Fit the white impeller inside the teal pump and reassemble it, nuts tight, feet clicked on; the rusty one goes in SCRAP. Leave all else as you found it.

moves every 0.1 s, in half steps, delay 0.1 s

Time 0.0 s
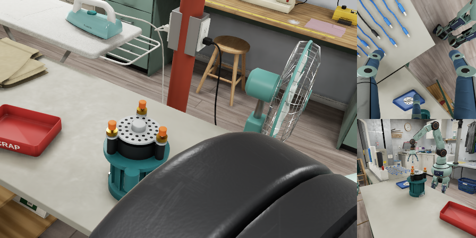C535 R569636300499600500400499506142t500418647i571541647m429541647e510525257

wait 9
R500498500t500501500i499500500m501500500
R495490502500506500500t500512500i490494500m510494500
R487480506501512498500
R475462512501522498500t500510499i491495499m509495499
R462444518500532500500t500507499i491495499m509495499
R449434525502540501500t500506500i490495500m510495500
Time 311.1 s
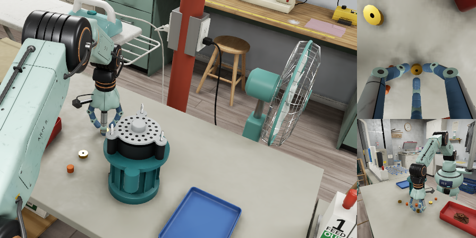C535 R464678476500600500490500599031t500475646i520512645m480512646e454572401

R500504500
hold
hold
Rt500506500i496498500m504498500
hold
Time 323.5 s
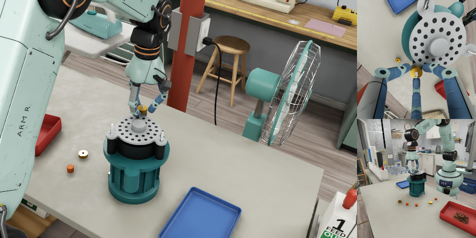C535 R493630439500600500400500492030t500477647i520512647m480512647e461533366

R500498500500388500500
R500500500500430500500
R500500500500474500500
hold
hold
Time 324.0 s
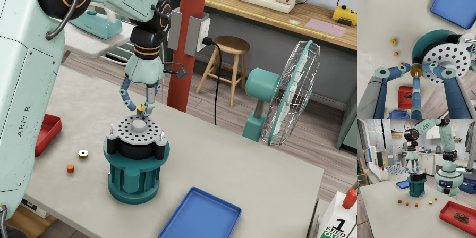C535 R493630440500600500442500419030t500477647i520512647m480512647e461533366

R500500500500504500500t500505500i496497500m505497500
R500500500500506500500
R500500500500508500500t500505500i495497500m506497500
R500502500500518500500t500500499i498498500m502499499
R500502500500558500500t500505498i494497497m507496497
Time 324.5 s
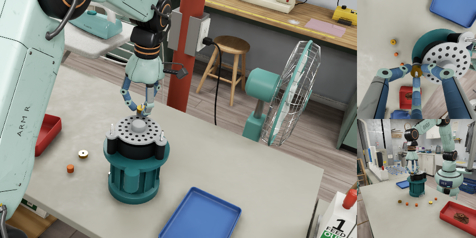C535 R493630440500600500439500421023t500480647i517510647m483510648e461533366

R500502500500598500500t500509496i489494494m511493494
R501500498500616500500t500513495i485493492m514491492
R501500498502618501500t500512495m514491492
R501500498502622501500
R500498500499620502500t500511495
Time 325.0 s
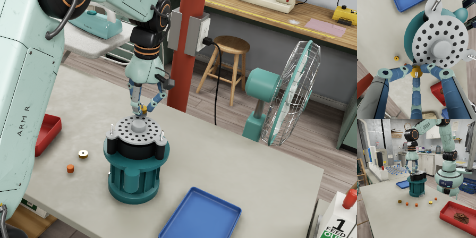C535 R493630440500600500400500492020t500482647i516509647m484509647e460533366

R498498499499620502500
R498500499500620500500
R498500499502620501500
R498498499501618503500
R500498500501620503500
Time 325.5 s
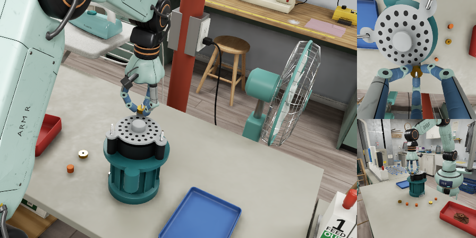C535 R493630440501600500450500586020t500482646i516509646m484509647e460533366

R500500500499620502500
R498498499500620500500
R498498499500620500500
R498498499502620501500
R500498500502620501500
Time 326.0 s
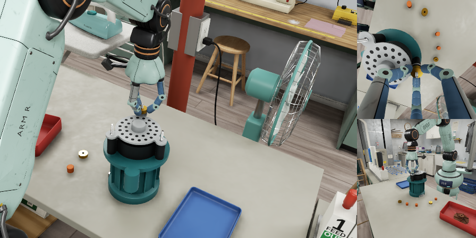C535 R493630439500600500556500583020t500482646i516509647m484509647e460533366

R500498500502620501500
R500498500501620503500
R500498500501618503500
R500498500500620500500
R500498500500620500500
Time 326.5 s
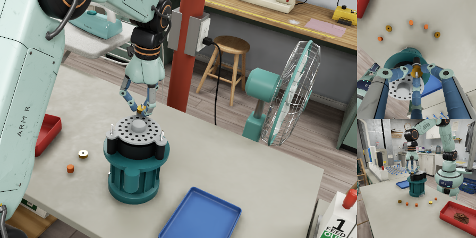C535 R493630439500600500600500498020t500482646i516509647m484509647e461533366

R500498500500620500500
R500498500500618500500
R500498500500618500500
R500498500502620501500i486491492
R500498500502612501500
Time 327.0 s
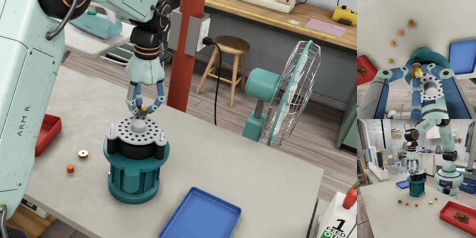C535 R493630440500600500542500409020t500482646i516509647m484509647e461533366

R501498498500572500500
R500498500500526500500
Rt500509496i488493494m512493494
Rt500508497i489494495m510494495
Rt500507497i490495495
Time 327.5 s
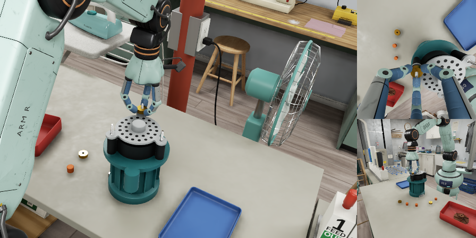C535 R493630440500600500478500402021t500481647i516509647m484509647e460533366

Rm509494495
hold
R501496498
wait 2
R500496500500486500500t500506497i492496496m507496496
R500496500500468500500t500502499i497499499m502499499
R500498500500434500500t500499500i501500500m499501500
R500498500498400499500t500497500i503501500m498502500
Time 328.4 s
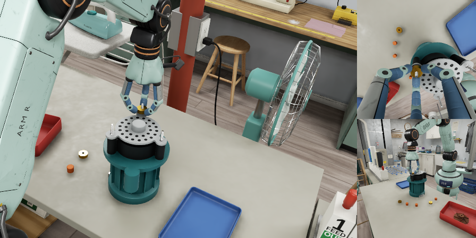C535 R493630440500600500495500400022t500481647i516510647m483509647e460533366

R500498500498384499500t500496500i504501500m498502500
R500500500500382500500
R500500500500382500500m498501500
R501500498501380498500
R500502500501380498500
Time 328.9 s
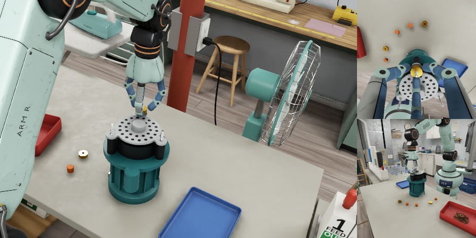C535 R493629440500600500585500448030t500477647i520512647m480511647e461533366

R500500500500380500500
R500500500498382499500
R500500500498384499500
R498500499500380500500
R500500500500382500500m501500500
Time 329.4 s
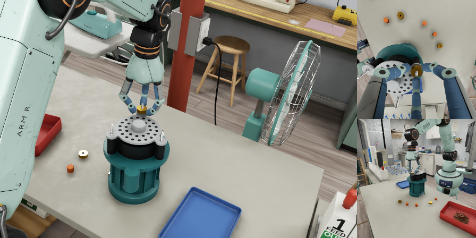C535 R493629440500600500585500553031t500477647i520512647m479511647e460533366

R500500500501382498500
R500500500499382497500
R500500500498380499500
R500500500500382500500
R500500500500382500500
